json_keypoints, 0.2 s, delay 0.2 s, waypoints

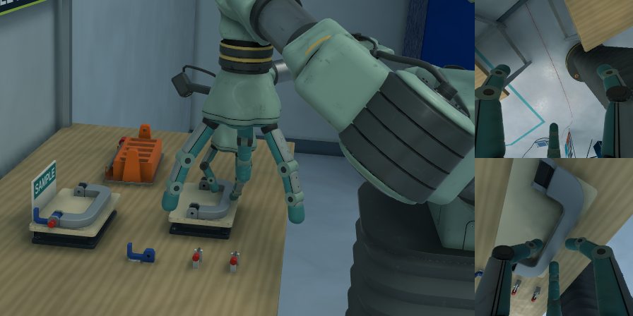R 458 -396 79, 5 0 -100, -100 5 -5, 42, tips 0 -29 147, 26 14 147, -25 15 147. L 380 300 326, 0 0 -100, 0 -100 0, 142, tips 0 82 147, 71 -41 147, -71 -41 147. Base. Camera 305 1169 647, 8 -95 -30, -99 -11 6
{"right": {"points": [452.8, -395.7, 198.4, 489.4, -397.4, 80.0, 427.1, -394.5, 77.1], "thumb": [0.0, -28.9, 146.8], "index": [25.9, 14.4, 147.0], "middle": [-25.1, 14.7, 147.0]}, "left": {"points": [380.4, 299.9, 446.2, 380.2, 219.0, 326.0, 380.1, 381.1, 326.3], "thumb": [0.0, 82.0, 146.6], "index": [71.1, -41.1, 146.5], "middle": [-71.1, -41.0, 146.5]}, "base": [0.0, 0.0, 0.000]}

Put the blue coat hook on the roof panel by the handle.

{"right": {"points": [517.1, -307.0, 218.7, 539.2, -322.9, 99.4, 500.5, -294.8, 98.1], "thumb": [0.0, -21.1, 146.8], "index": [18.2, 10.3, 147.1], "middle": [-18.1, 10.5, 147.0]}, "left": {"points": [380.2, 300.7, 446.0, 380.2, 219.7, 325.9, 380.1, 381.8, 326.0]}, "base": [-0.2, 0.3, 0.000]}
